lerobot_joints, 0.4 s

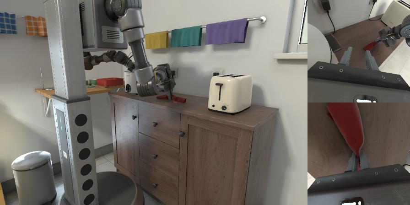R joints 10 7 -26 103 3 -91 -65, 505 -163 825, 35 -2 -94, 94 -3 35, 10. L joints 30 41 -50 127 -37 -40 67, 480 91 989, 55 -64 -54, -76 -65 0, 40. Torso joints 832. Base. Camera -480 -952 1080, 70 68 -23, 70 -72 -1
{"right_j1.pos": 9.5, "right_j2.pos": 6.7, "right_j3.pos": -25.6, "right_j4.pos": 103.0, "right_j5.pos": 3.5, "right_j6.pos": -90.9, "right_j7.pos": -65.2, "right_grip.pos": 9, "left_j1.pos": 30.0, "left_j2.pos": 41.2, "left_j3.pos": -49.9, "left_j4.pos": 126.8, "left_j5.pos": -37.0, "left_j6.pos": -39.5, "left_j7.pos": 67.5, "left_grip.pos": 36, "t1.pos": 832.4, "forward.pos": 0.0, "left.pos": 0.0, "turn_left.pos": 0.0}

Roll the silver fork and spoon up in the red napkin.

{"right_j1.pos": 17.8, "right_j2.pos": 2.5, "right_j3.pos": -23.7, "right_j4.pos": 90.1, "right_j5.pos": 2.0, "right_j6.pos": -86.5, "right_j7.pos": -66.1, "right_grip.pos": 5, "left_j1.pos": 30.0, "left_j2.pos": 41.2, "left_j3.pos": -49.9, "left_j4.pos": 126.8, "left_j5.pos": -37.0, "left_j6.pos": -39.5, "left_j7.pos": 67.5, "left_grip.pos": 36, "t1.pos": 832.5, "forward.pos": 0.0, "left.pos": 0.0, "turn_left.pos": 0.0}
